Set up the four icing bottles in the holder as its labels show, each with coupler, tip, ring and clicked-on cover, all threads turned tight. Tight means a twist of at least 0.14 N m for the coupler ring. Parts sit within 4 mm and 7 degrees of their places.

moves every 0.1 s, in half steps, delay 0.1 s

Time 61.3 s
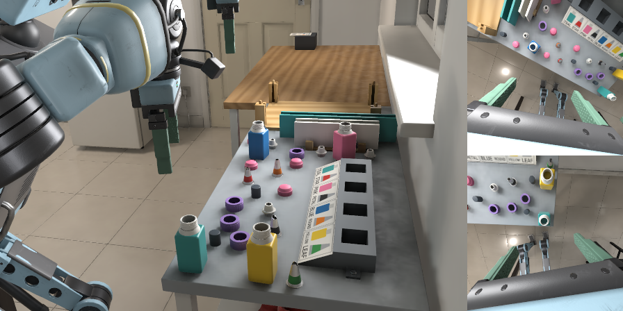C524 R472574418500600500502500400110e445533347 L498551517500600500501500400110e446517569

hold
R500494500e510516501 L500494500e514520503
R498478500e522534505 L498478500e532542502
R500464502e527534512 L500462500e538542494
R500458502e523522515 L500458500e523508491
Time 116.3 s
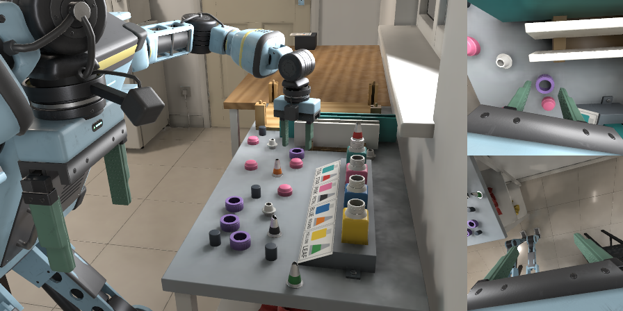C524 R462564349500600500476500403110e413538298 L538622530500600499587500450054e476550572

L500502500
hold
hold
L501514498
L501528498
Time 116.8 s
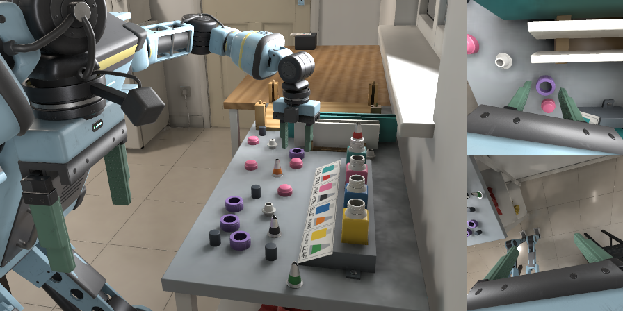C524 R462564349500600500476500403110e413538298 L538623530500600499587500451054e476551572

L501528498e507498496
L500518500
L502506501
hold
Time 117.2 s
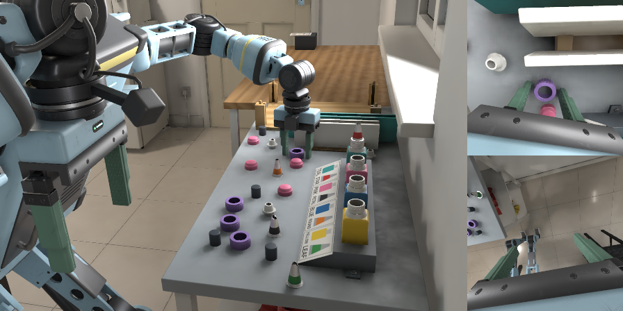C524 R462564349500600500476500403110e413539298 L538628529500600499587500451054e477551571

hold
L500500500500500500480
hold
hold
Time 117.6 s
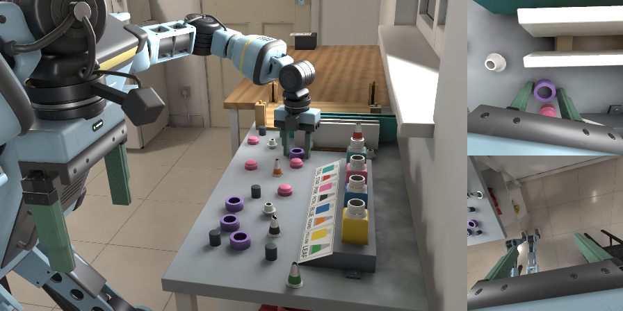C524 R462564349500600500476500403110e413539298 L538628529500600499587500451042e477551571

hold
L500496500
L501478498500492500493
L504454493500484500504
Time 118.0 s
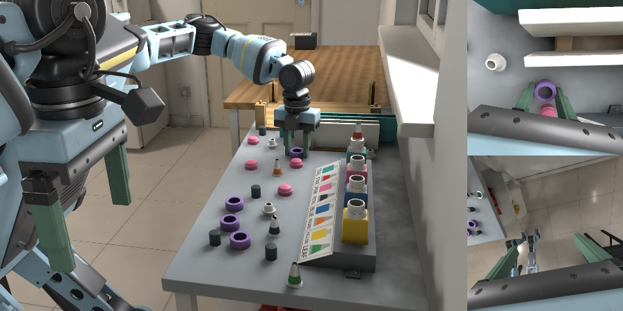C524 R462564349500600500476500403110e413539298 L538627529500600499588500452039e477551571

L517432478500478500500
L528420463499472502500
L538420451501470502500
L539424447502470501500
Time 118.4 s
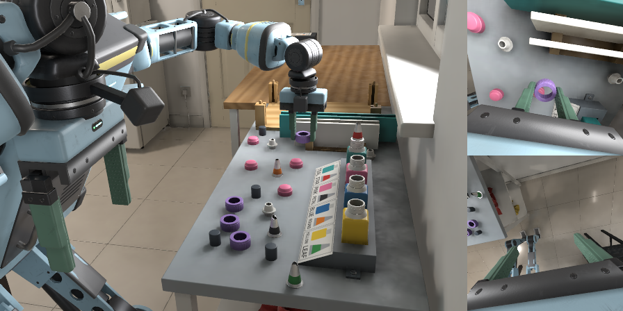C524 R462564349500600500476500403110e413539298 L542612524500600499595500469039e480548569

L542426444500470500500
L543428442500468500500e548468452
L543432440500468500500e548466446
L545432441500470500500e545468443
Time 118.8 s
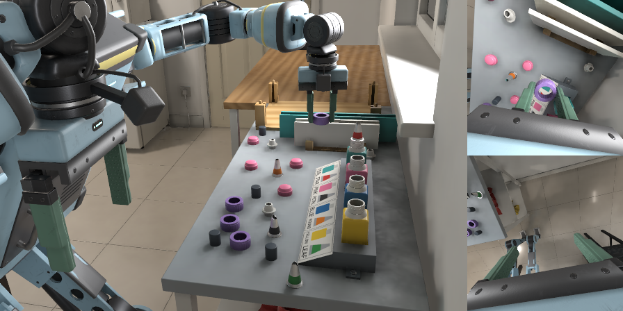C524 R462563349501600500476500403110e413538298 L552596511500600500600500492039e490542560

L546438439500470500500e545470436
L549446436501470498500
L549474436501470498500
L545510441500470500500
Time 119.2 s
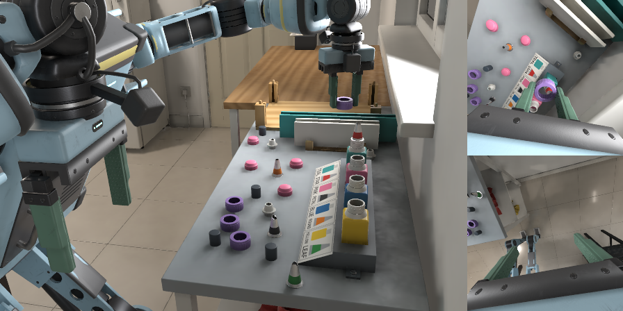C524 R462564349500600500476500403110e413538298 L562583498500600500599500515039e500536546

L528552463500470500500
L513576485500472500500
L502568499500480500500
L499542502498488499500
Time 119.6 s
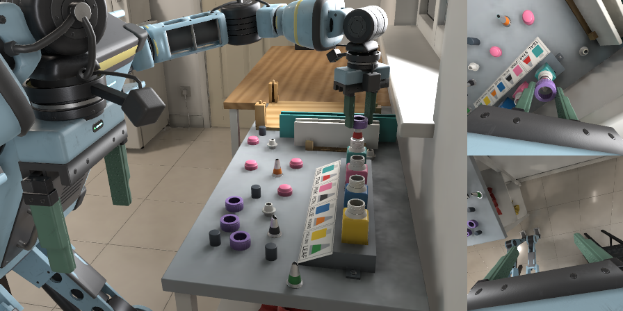C524 R462564349500600500476500403110e413538298 L568595491499600500593501536039e506539536

L499518502e496502507
L500506500500498500500
hold
hold
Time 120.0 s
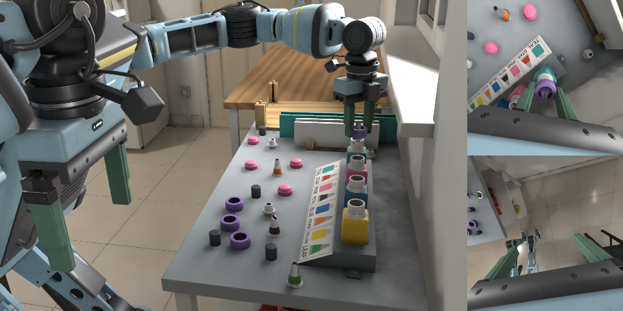C524 R462564349501600500476500403110e413538298 L568599491499600499592501540039e506541537

L500504500
L499508498
L499512498
L500512500
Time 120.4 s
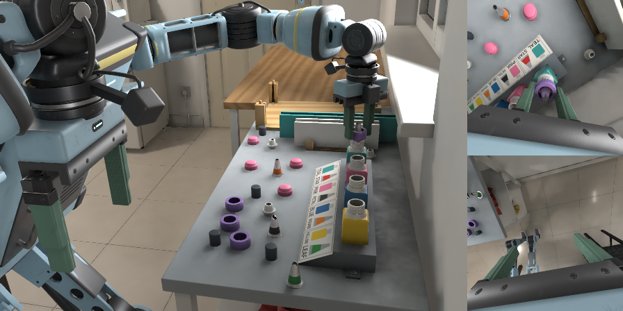C524 R462564349500600500476500403110e413538298 L567600490499600499592501540039e506542536

L500512500
L500508500501508498500
L500504500501544498500
L498500499500584500500
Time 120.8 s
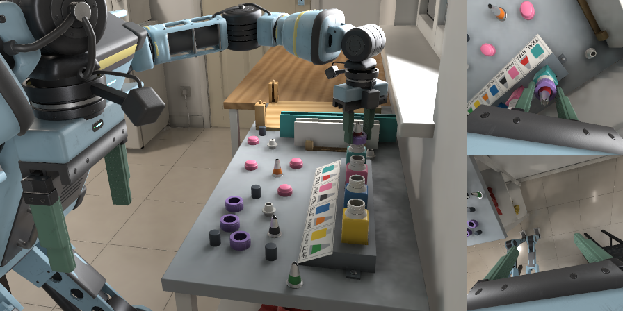C524 R462564349500600500476500403110e413538298 L567602491500600500594500534039e506543537

L498500499500602500500e499502502
L498500499500604500500
L498500499498606499500e499498502
L498502499498606499500
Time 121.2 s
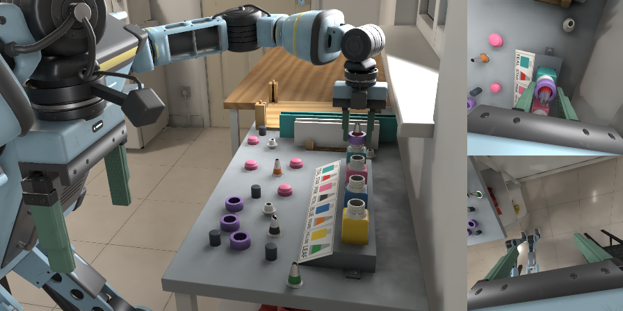C524 R462564349500600500476500403110e413539298 L567602491500600500592500460039e506544537

L498502499500604500500
L498502499500604500500
L500502500498606499500e502500499
L500502500498606499500
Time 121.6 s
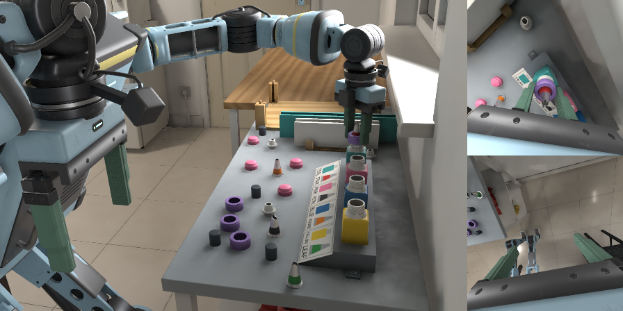C524 R462564349500600500476500403110e413538298 L567602491500600500536500407039e506544537

L501502498498606499500
L501500498498606499500
L501500498498606499500e497500503
L501500498498606499500
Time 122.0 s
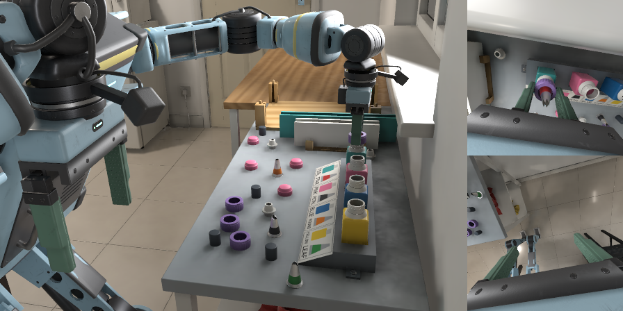C524 R462564349500600500476500403110e413538298 L567602491499600500458500409039e506545537

L501500498498606499500
L501500498498606499500e497500503
L500500500498606499500
L500500500498606499500
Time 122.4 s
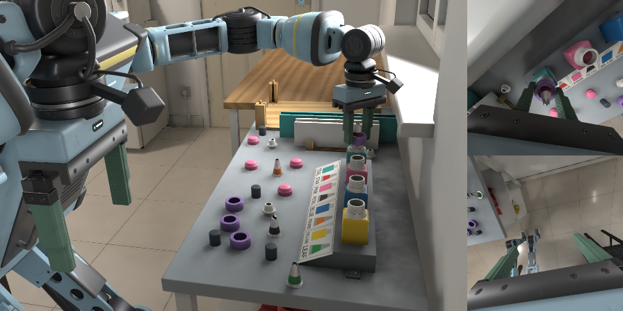C524 R462564349500600500476500403110e413538298 L567602491500600500406500467039e506545537

L501500498498606499500e500502500
L501500498500606500500
L501500498501606498500
L501500498499606498500e499500502
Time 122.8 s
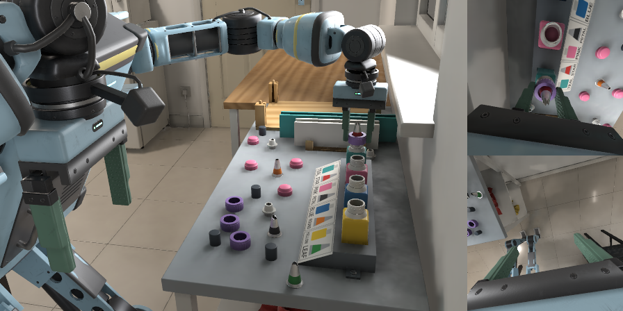C524 R462564349500600500476500403110e413538298 L567603491499600500410499544039e506546537

L501502498498606499500
L501502498498606499500
L501502498498606499500e500500500
L501502496499606498500
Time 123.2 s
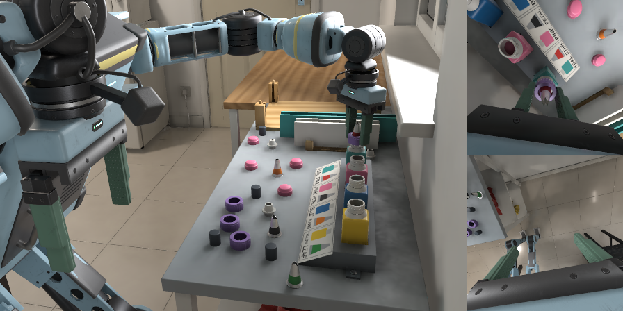C524 R462564349500600500476500403110e413538298 L568603491499600500469500595039e506546537

L501502496499606498500
L501502496498598499500
L499500498498562499500
L499500498
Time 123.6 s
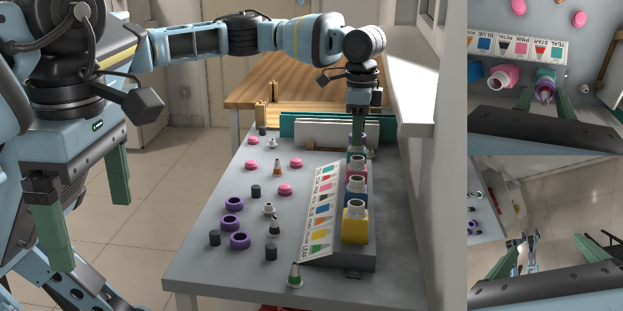C524 R462564349500600500476500403110e413538298 L568603491500600500541500591039e506547536

hold
hold
L501500498498500501510
L501500498498500501509e500496500
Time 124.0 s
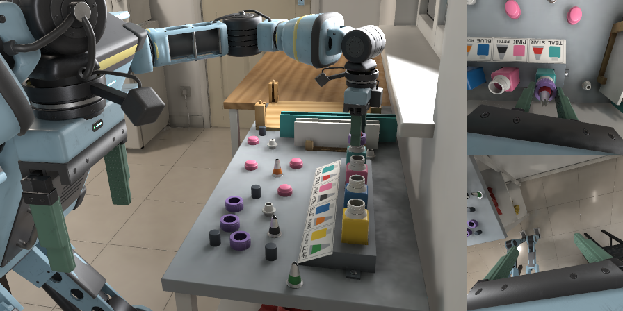C524 R462564349500600500476500403110e413538298 L568603491500600500544500590039e506547537

Le500492500
L499500502500500500500
L499500502500476500500
L500502500500430500500
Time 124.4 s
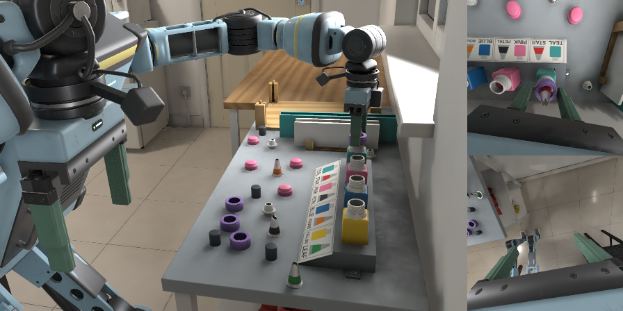C524 R462564349500600500476500403110e413538298 L568603491500600500543501590048e506546537

L500500500500400500500
L499500502501390502500e498496501
L500500500499388502500
L500500500500390500500
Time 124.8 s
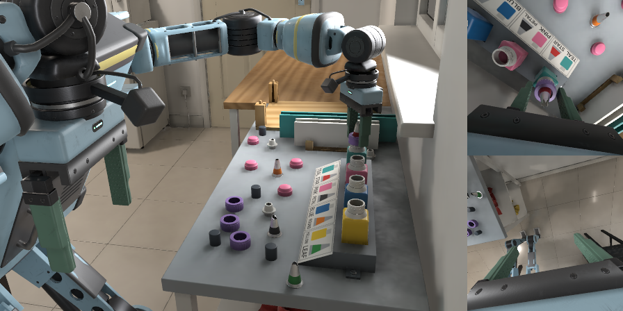C524 R462564349500600500476500403110e413538298 L568603491499600500470500596048e506546537

L498500499502390501500e500498500
L498500499501390502500
L500500500499390502500e498494501
L500500500500390500500
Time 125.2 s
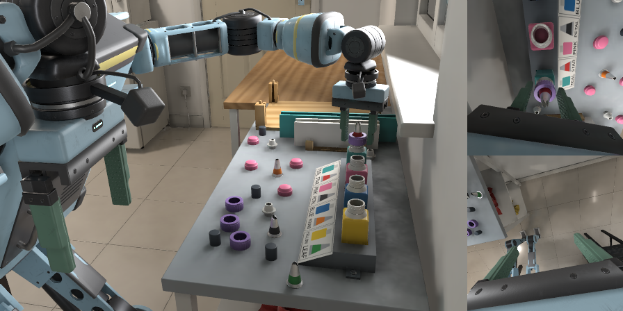C524 R462564349500600500476500403110e413539298 L567603491499600500409500542048e506546537

L500498500500390500500
L500502500499390502500e500498500
L499500502499390502500
L500500500501390502500
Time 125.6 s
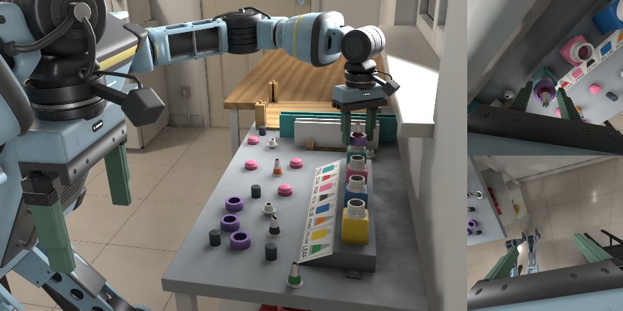C524 R462564349500600500476500403110e413538298 L567603491500600499408499461048e506545537

L500498500502390501500e501498498
L500500500500390500500
L500500500500390500500e500496500
L500502500499388502500
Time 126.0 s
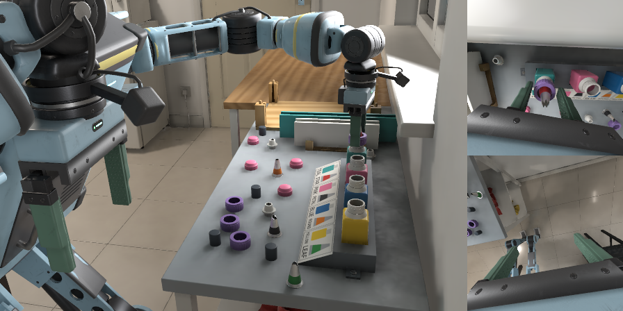C524 R462564349500600500476500403110e413538298 L567603491500600500466500406048e506545537

L500498500499388502500e498494501
L500500500500390500500
L500500500500390500500
L500502500499390502500e500498500
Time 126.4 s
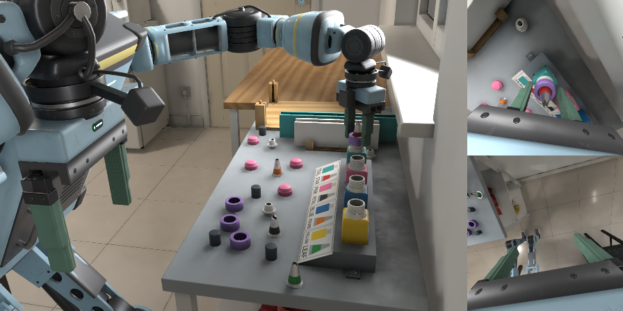C524 R462564349500600500476500403110e413538298 L567603491500600500548500412048e506544537

L500500500499414502500
L500498500500458500500
hold
L500500500
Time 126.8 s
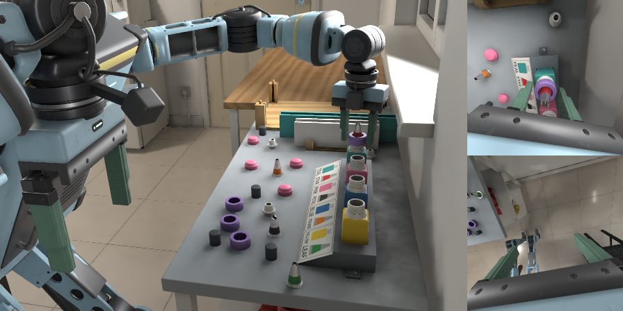C524 R462564349500600500476500403110e413539298 L567603491500600500584500446048e506544537

L500500500500502500486
hold
L500500500
hold
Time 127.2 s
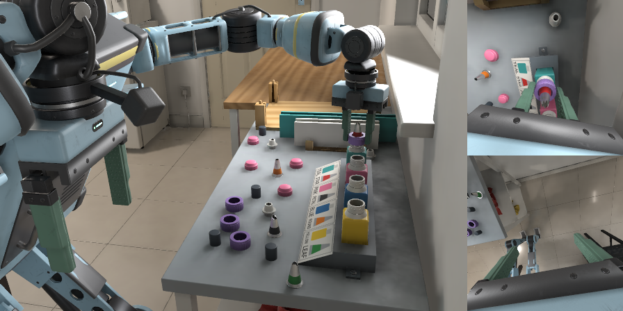C524 R462564349500600500476500403110e413539298 L567603491500600500584500445039e506544537

L500500500500524500500
L500500500500568500494
L501500498500600500500e498498499
L499500498501610498500
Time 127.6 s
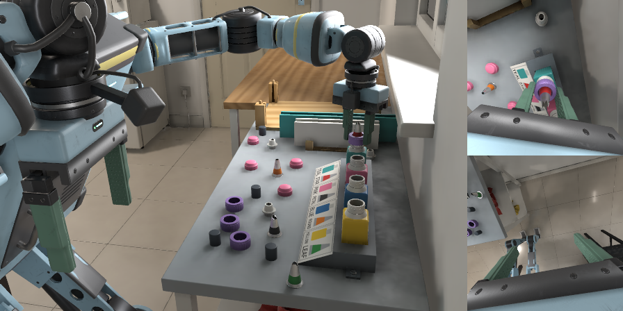C524 R462564349500600500476500403110e413539298 L567603491499600500561500421039e506545537

L499500498499612498500
L501502498498612499500e497502503
L501502498498610499500
L501502498498610499500
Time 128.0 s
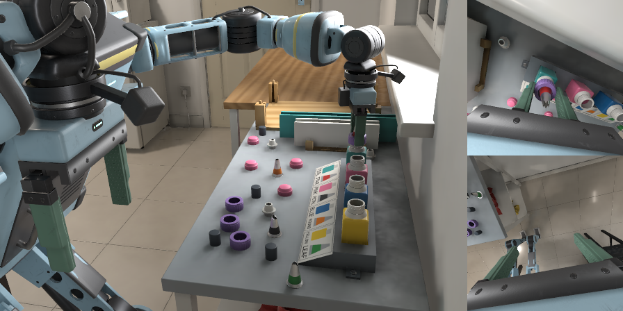C524 R462564349501600500476500403110e413538298 L567603491500600500482500402039e506545537

L501502498498612499500e502502499
L499502498498612499500
L499500498498610499500
L499500498498610499500e499502502
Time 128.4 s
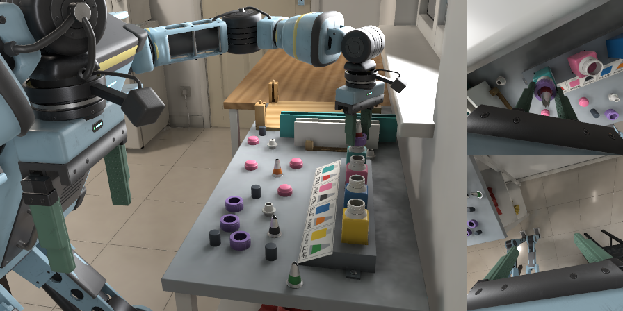C524 R462564349500600500476500403110e413539298 L567603491500600500415500447039e506545537

L499502498500610500500
L499502498500610500500
L501502498498612499500e500500500
L500502500498612499500
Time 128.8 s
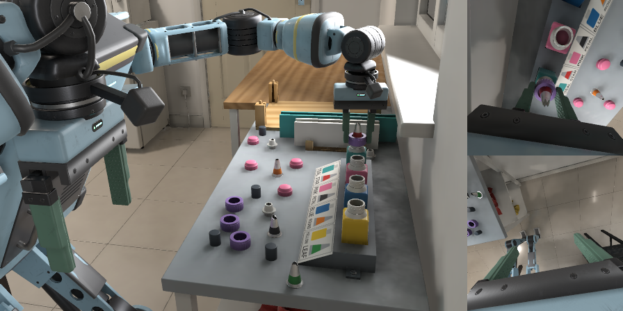C524 R462564349500600500476500403110e413539298 L567603491500600500404500527039e506546537

L500502500499612498500
L500502500501610498500e499504502
L501502498501610498500
L501502498498610499500e500498500
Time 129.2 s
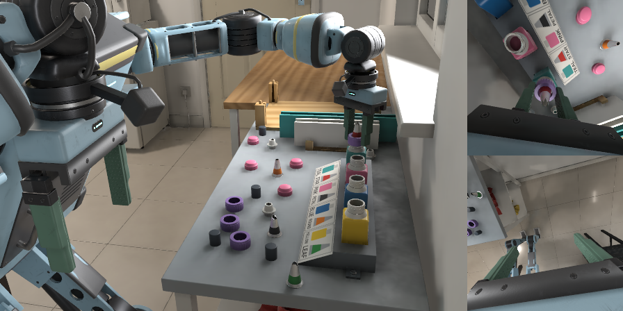C524 R462564349500600500476500403110e413539298 L567603491500600500456500590039e506546537

L501502498498610499500
L501502498498612499500
L501502498498586499500
L501502498498542499500
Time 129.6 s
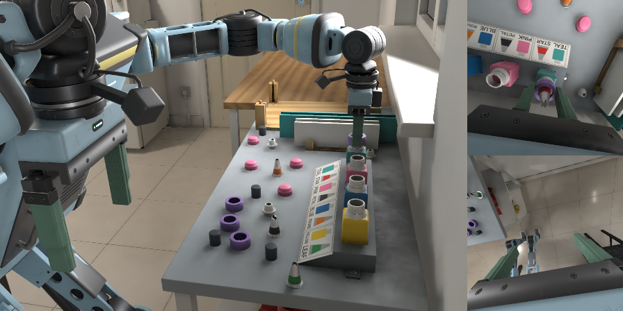C524 R462564349500600500476500403110e413538298 L567603491499600501535500594039e506547537

hold
hold
L499500498498500499510
L499500498498500499509
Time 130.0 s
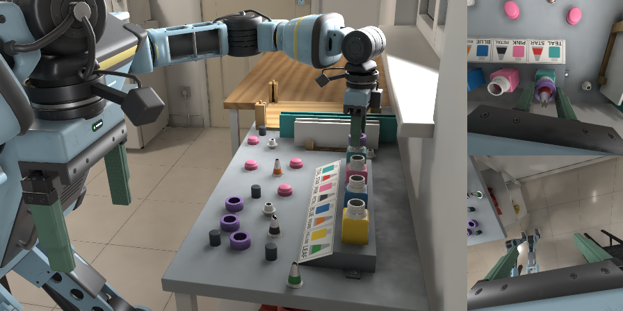C524 R462564349500600500476500403110e413538298 L567603491500600501545500589039e506547537

hold
hold
L499500502500490500500
L500500500500452500500e500494500
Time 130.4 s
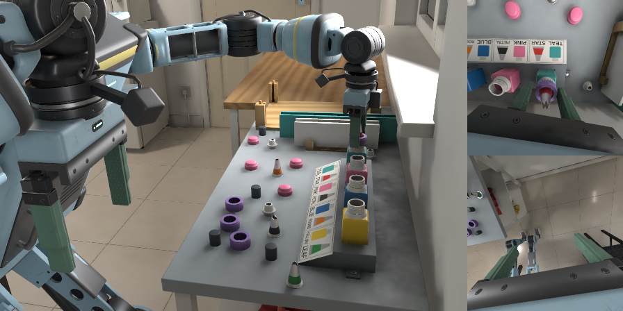C524 R462564349500600500476500403110e413538298 L567603491500600500544500590048e506547537

L500500500499412502500
L500500500499394502500
L500502500500390500500e499498502
L500500500500390500500
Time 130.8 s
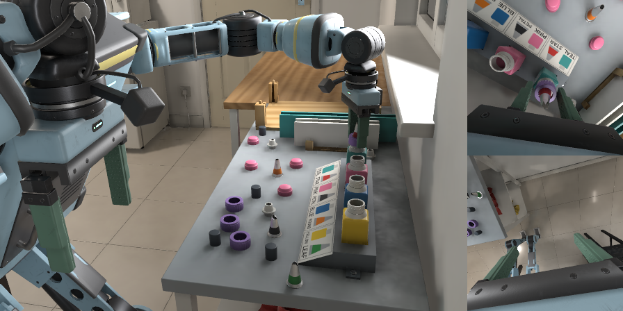C524 R462564349500600500476500403110e413538298 L567604491499600499481500598048e506547537

L500498500500390500500e500492500
L500500500501390502500
L500500500499388502500
L500502500499388502500
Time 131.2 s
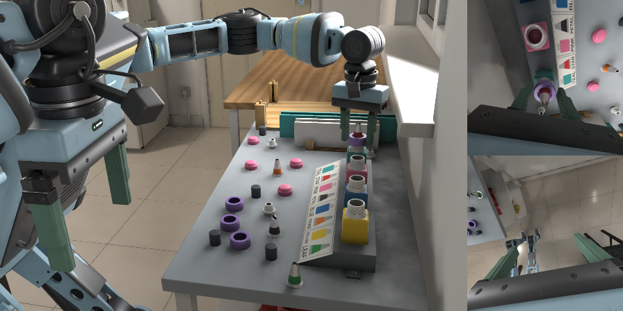C524 R462564349501600500476500403110e413538298 L567603491500600500414500552048e506546537

L500500500500390500500e500492500
L500500500502390501500
L500498500499390502500
L500500500499390502500
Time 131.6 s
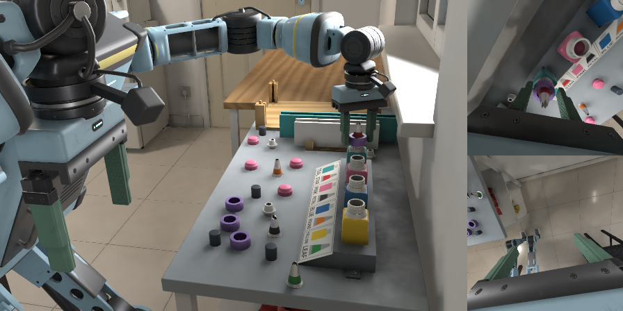C524 R462564349500600500476500403110e413538298 L567603491500600500404500471048e506545537

L499500502499390502500e499498502
L500502500499388502500
L500500500502388501500e501494498
L500498500502390501500
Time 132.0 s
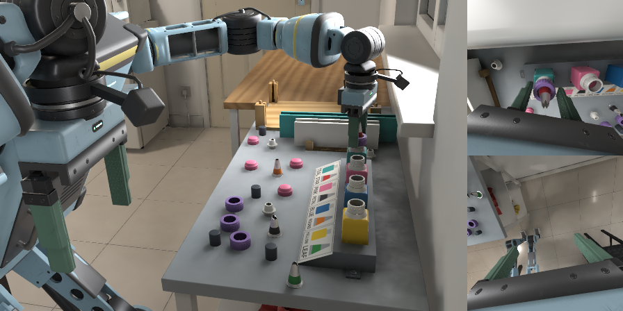C524 R462564349500600500476500403110e413539298 L567604491500600499458499409048e506546537

L500498500500390500500
L500502500499390502500e501496498
L500502500499390502500
L500500500500390500500
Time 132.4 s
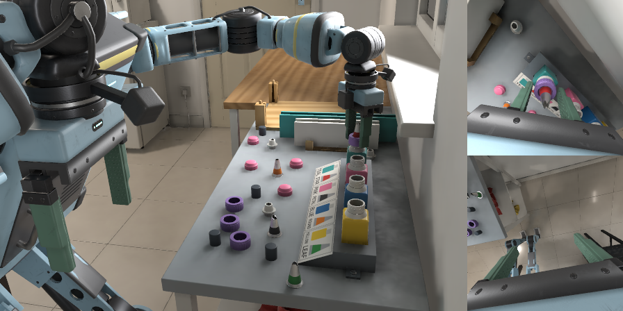C524 R462563349501600500476500403110e413538298 L567603491499600500538500408048e506545537

L500500500500396500500
L500500500500434500500e500494500
L500500500
hold
